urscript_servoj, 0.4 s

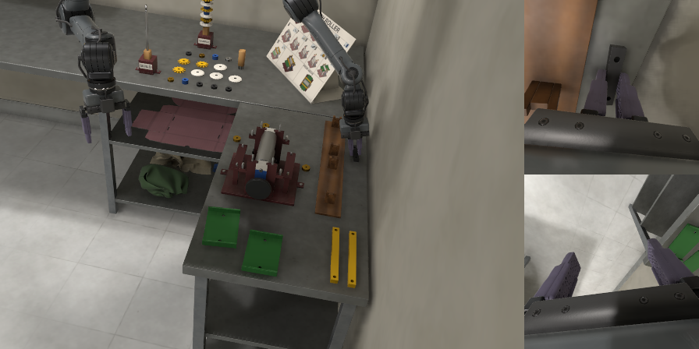R joints -29 -4 9 132 19 -93 -17, 283 -321 252, 17 -4 -98, 21 98 0, 94. L joints 25 30 -28 36 -31 -38 0, 487 486 25, 16 18 -97, 62 75 24, 17. Torso joints 658. Base. Camera 1395 -779 1084, -57 53 -62, 61 78 10
servoj([-0.5095, -0.0635, 0.1586, 2.3017, 0.3337, -1.6173, -0.2898]) # right
rq_move(0) # right
servoj([0.4318, 0.5239, -0.4882, 0.6345, -0.5345, -0.6552, 0.0076]) # left
rq_move(208) # left
set_torso([0.658])
set_base([0.000, 0.000, 0.0000])

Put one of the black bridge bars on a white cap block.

servoj([0.2684, 0.6319, -0.3882, 1.0275, -0.7048, -0.8249, 0.2087]) # left
rq_move(254) # left
set_base([0.000, 0.000, -0.0005])
